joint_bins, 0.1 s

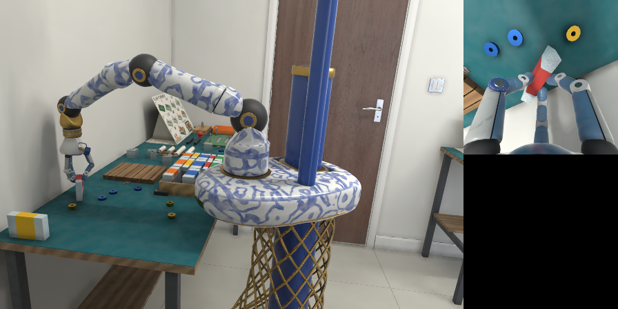R joints 30 63 -18 60 17 60 -41, 526 -383 881, -3 0 -100, 99 -12 -3, 21, tips 0 -21 147, 15 10 146, -13 11 146. Torso joints 590. Base. Camera 585 916 1342, -44 -85 -28, -89 45 5

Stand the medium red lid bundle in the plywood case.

128 121 127 131 127 132 129 8 128 128 128 128 128 128 128 128 128 128 128 128 128
